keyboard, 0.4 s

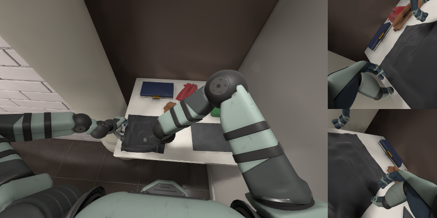R -5 623 297, -1 100 0, -1 0 100, 30, tips 12 18 105, 20 61 105, 5 61 105, -8 34 56. L -219 621 312, 1 100 1, -20 1 -98, 30, tips 13 -18 105, 20 -61 105, 5 -61 105, -8 -34 55. Base. Head 5 54. Camera 670, 0 81 58, 100 0 0

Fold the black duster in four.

R> f6 x1 L> d1 f6 q1
